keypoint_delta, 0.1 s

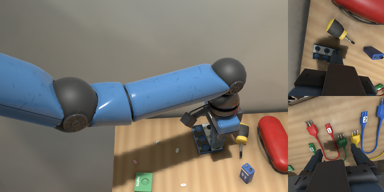R 43 673 132, 0 100 0, -5 0 -100, 94. L 143 714 521, 0 100 0, 24 0 -97, 0. Camera 737, -4 72 69, 100 6 0

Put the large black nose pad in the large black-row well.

R500500500 L491493499499501499499501499
